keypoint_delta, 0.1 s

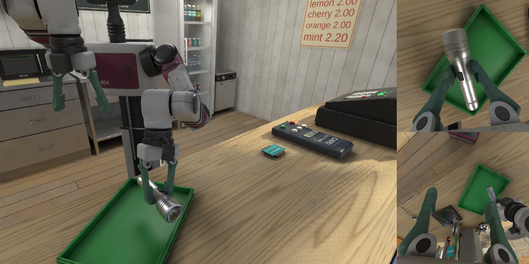R -274 166 503, 0 100 0, 99 0 -10, 100. L -90 350 410, -1 95 -33, -79 -21 -58, 29. Camera 1342, 0 42 91, 100 0 0

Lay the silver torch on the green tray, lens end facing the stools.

R500500501500500499500499499 L466508497518504511472493478
